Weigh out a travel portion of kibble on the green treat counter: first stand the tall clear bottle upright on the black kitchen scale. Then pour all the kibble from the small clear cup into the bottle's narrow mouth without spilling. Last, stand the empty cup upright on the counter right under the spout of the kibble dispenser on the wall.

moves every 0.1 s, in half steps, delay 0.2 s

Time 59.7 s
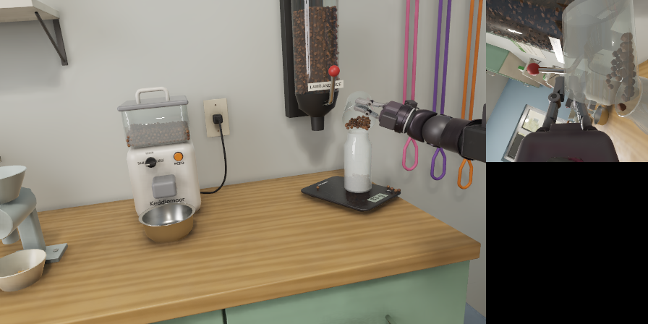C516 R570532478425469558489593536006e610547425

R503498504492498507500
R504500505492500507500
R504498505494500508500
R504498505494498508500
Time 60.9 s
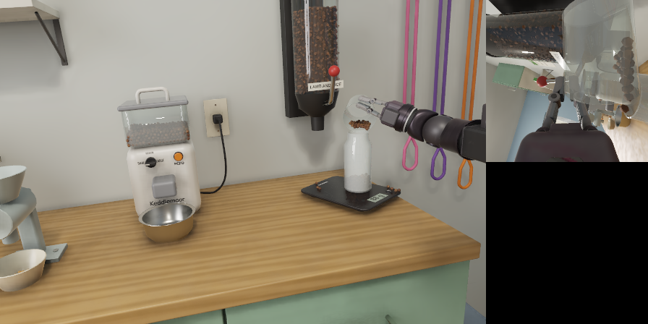C516 R572531481428467561473594520006e611547426

R503498506492498507500
R503498506492500507500
R504498505492500507500
R503500504494500508500
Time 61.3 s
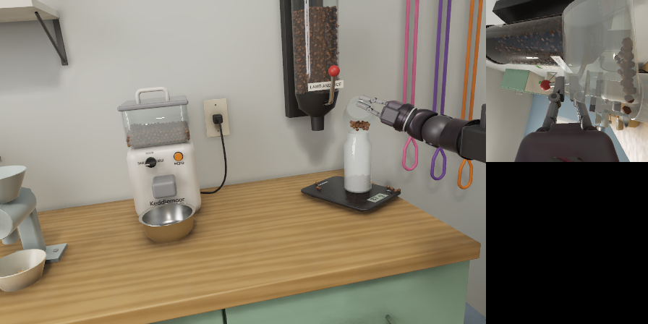C516 R573530482430466563467593514006e611547426

R503500506494500508500
R503498506494500508500
R503498506492500507500
R503498506492500507500
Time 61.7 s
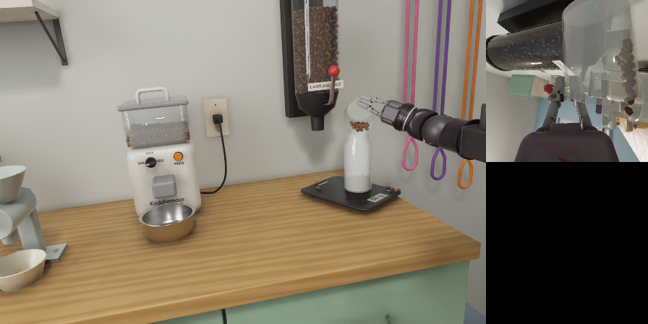C516 R573530483432466565463592509006e611547427

R503498506491500509500
R505498507491500509500
R505498507491500509500
R507498508490500511500
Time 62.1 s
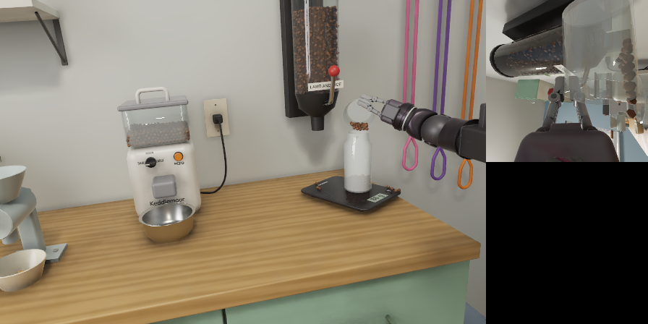C516 R574530485434465566457590504006e610547427

R506500510489502512500
R505500512486502513500
R505500512485502515500
R505500512486502513500
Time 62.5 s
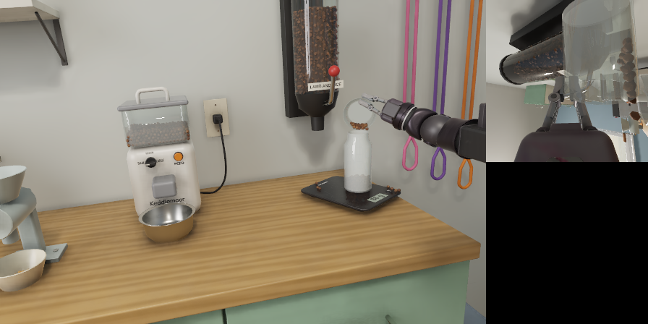C516 R575530486437465569450586498006e610547427

R507500513486502513500
R507502513487502516500
R507504513487504516500
R507502513485504515500
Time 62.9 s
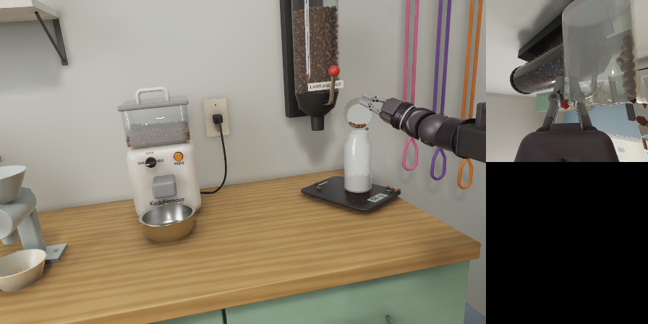C516 R576530489441466574441580490006e609547428

R509502514485504515500
R509504514487504516500
R505506512487506516500
R505504512488506514500
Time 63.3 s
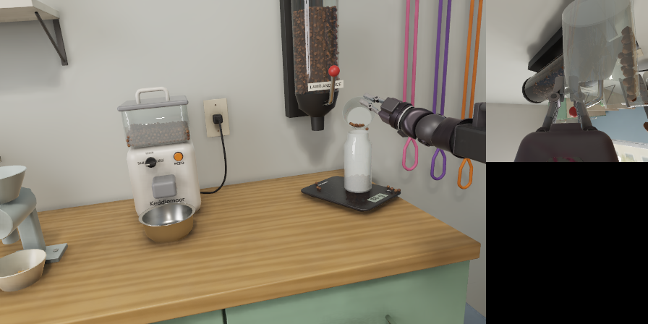C516 R578531492447468579432571483006e608547428

hold
R503500504496500503500
hold
hold
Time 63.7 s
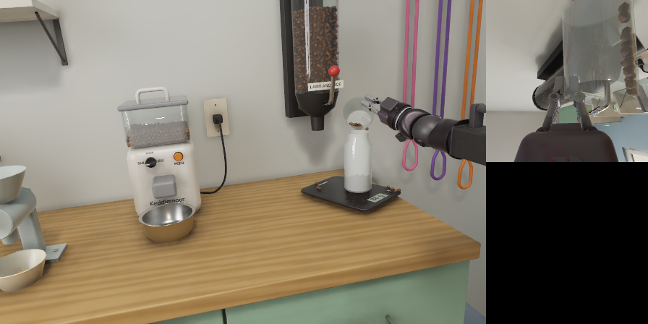C516 R579532494453469582425563481006e607547429

hold
hold
hold
hold
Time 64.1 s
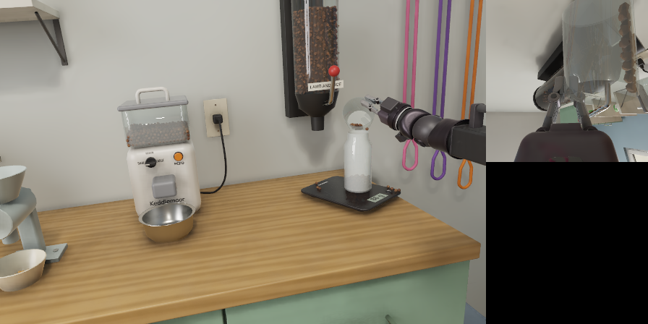C516 R579532494453469583424562480006e607547429

hold
R499496497501500498500
R498496495505500496500
R496494491509498491500
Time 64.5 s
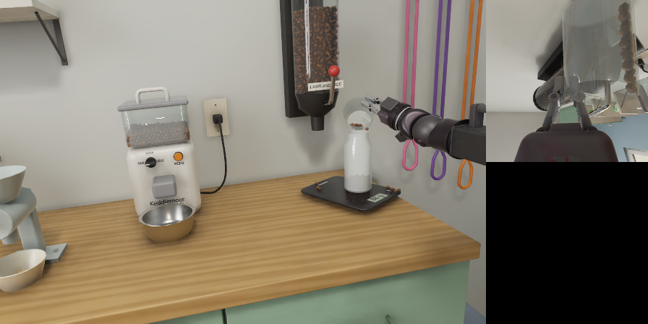C516 R579532494453469583424563480006e607547429

R494496490511496488500
R492494489512496486500
R493494487515496485500
R493494487516496483500
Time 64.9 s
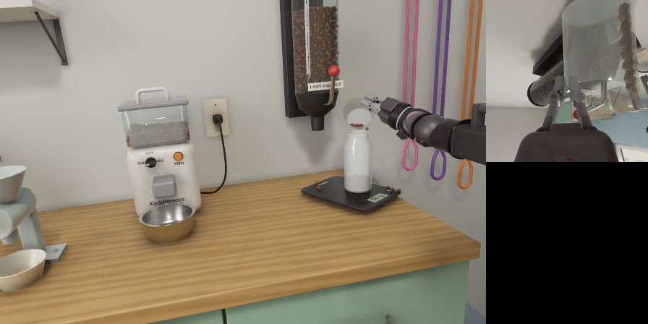C516 R578531492449467580430569484006e607547428

R493494487515496485500
R493496487515496485500
R493496487515498485500
R493496487515498485500
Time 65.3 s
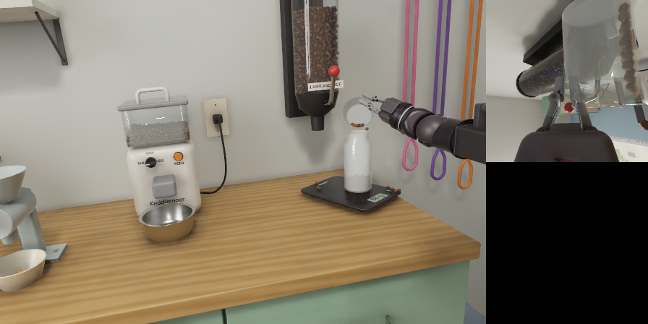C516 R576530490443465575438578490006e609547428

R492498489514498487500
R492498489512498486500
R494498490511500488500
R496498491509500491500
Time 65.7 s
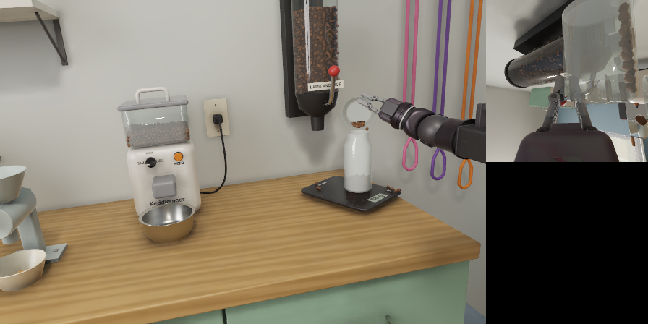C516 R575530487438464570448585497006e609547428

R497498494508500493500
R496498495508500493500
R496500495506498492500
R496500495505498494500
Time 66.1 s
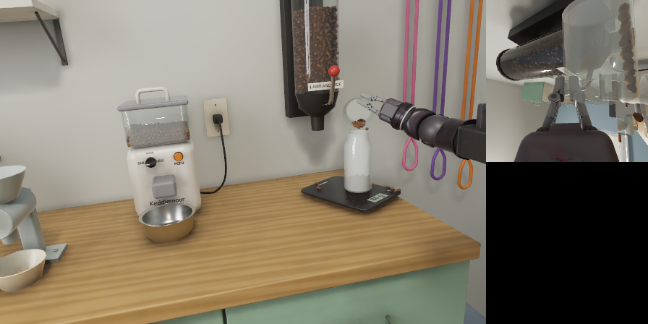C516 R574529485436463567453588504006e609547427

R497498496505500496500
R497498496505500496500
hold
R499500497502500496500
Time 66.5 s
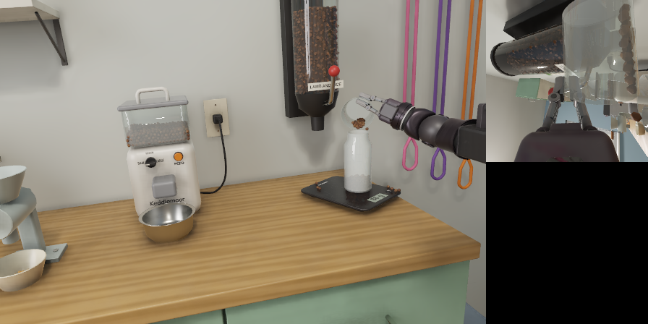C516 R573529484434463566457590507006e610547427

R499500497504500497500
R499498497504500497500
hold
R498500499502500496500
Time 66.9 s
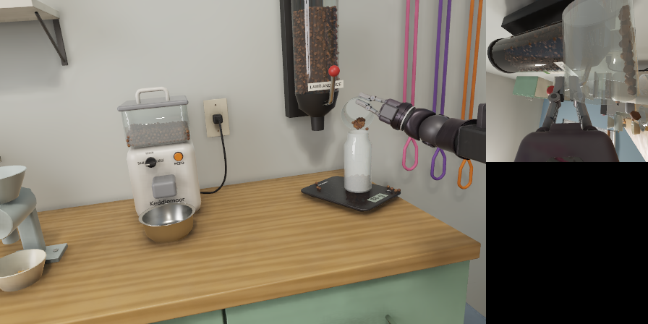C516 R573529484433463565459591509006e610547427

hold
R499500497502500496500
R499498497504502497500
hold
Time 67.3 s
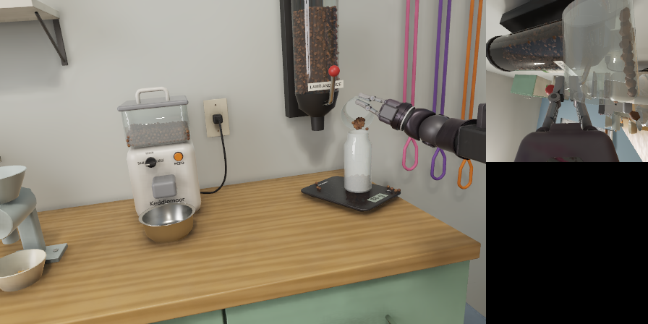C516 R572529483432464564461592511006e610547427

R498500499501500498500
R498500499502500496500
R499500497504500497500
hold
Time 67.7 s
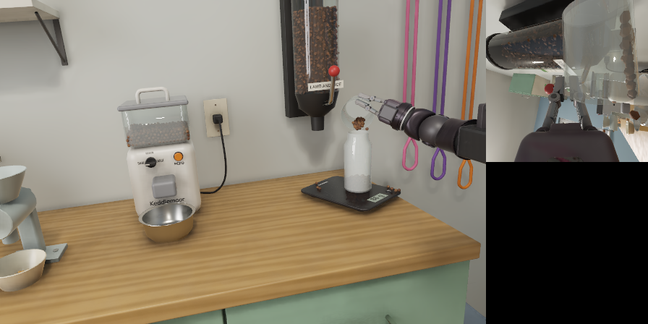C516 R572529483432464564462592512006e609547427

R498500499502500496500
R498500499
R499498497504500497500
R499498497
